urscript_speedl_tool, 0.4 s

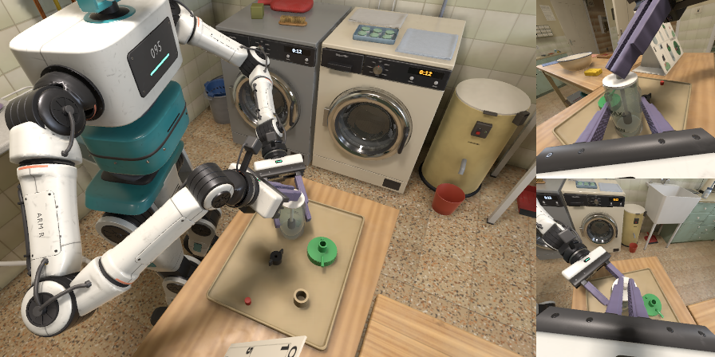R 33 551 485, 55 66 51, 68 0 -73, 11. L 35 641 478, 21 34 -92, -98 0 -22, 67. Base. Camera 703, -3 72 70, 100 4 0

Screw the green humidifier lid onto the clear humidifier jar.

speedl(in_tool([0.000, 0.000, 0.000, 0.00, 0.00, 0.00]), a=5) # right
rq_move(154) # right
speedl(in_tool([0.000, 0.000, 0.000, 0.00, 0.00, 0.00]), a=5) # left
rq_move(142) # left
set_base([0.000, 0.000, 0.000])
